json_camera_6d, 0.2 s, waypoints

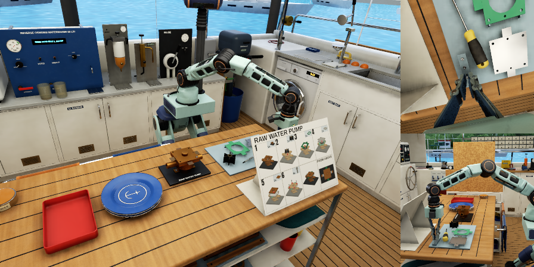R 397 72 1298, -4 86 50, -47 -46 75, 8. Base. Camera 745, 5 -86 -50
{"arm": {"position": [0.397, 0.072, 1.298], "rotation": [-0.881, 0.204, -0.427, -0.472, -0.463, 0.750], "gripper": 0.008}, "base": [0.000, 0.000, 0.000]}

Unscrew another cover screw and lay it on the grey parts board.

{"arm": {"position": [0.396, 0.074, 1.298], "rotation": [-0.881, 0.205, -0.427, -0.472, -0.462, 0.751], "gripper": 0.000}, "base": [0.000, 0.000, 0.000]}
